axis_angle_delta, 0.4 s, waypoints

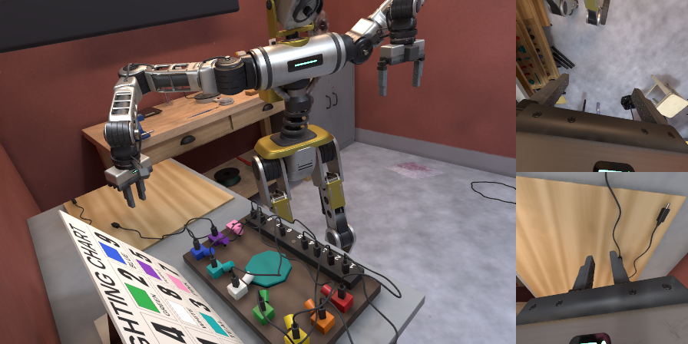R 146 -580 105, -18 -13 -98, 61 -79 -1, 28. L 262 219 260, 0 0 -100, 0 100 0, 110. Base. Camera 974 -459 524, -85 25 -47, 35 92 -15

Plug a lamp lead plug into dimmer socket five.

right position: -7.0 -6.9 -3.7; rotation: -0.63 0.78 -0.01 21.7
left position: 0.0 0.0 0.0
base: 0.0 0.0 0.0
